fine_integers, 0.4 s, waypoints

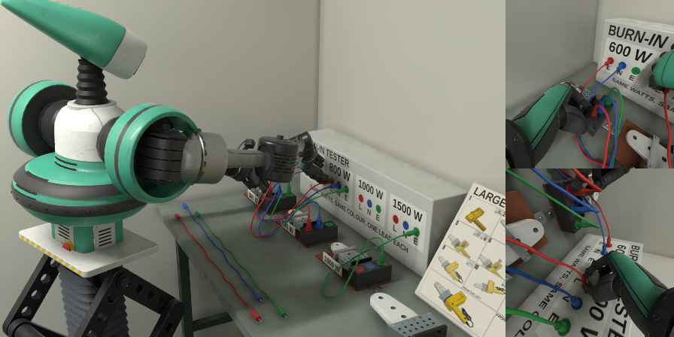R 750 -109 924, 62 -42 -66, 41 90 -18, 0, tips 14 39 124, 24 58 126, 7 44 64, -10 42 57, -22 42 52. L 653 45 877, 35 -53 -77, -84 -54 -1, 0, tips 14 -35 124, 16 -57 126, 7 -44 64, -10 -42 58, -22 -41 52. Base. Camera -617 -1055 1559, 69 64 -34, 67 -74 -2
74960,-10869,92364,4002,22960,-4272,0,1360,3885,12354,2439,5760,12598,670,4405,6435,-974,4234,5706,-2192,4166,5222,65265,4538,87667,23600,-12866,8552,0,1382,-3545,12443,1586,-5650,12611,685,-4422,6449,-985,-4238,5758,-2170,-4111,5245,0,0,0

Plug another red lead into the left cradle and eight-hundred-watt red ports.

75067,-10937,92108,3988,22990,-4293,0,1730,6002,11538,1969,3528,11564,672,4507,6303,-978,4247,5652,-2179,4191,5140,65346,4503,87243,23636,-12852,8469,0,1660,-6052,11448,2081,-3190,11514,683,-4519,6337,-988,-4318,5600,-2159,-4172,5159,41,0,3
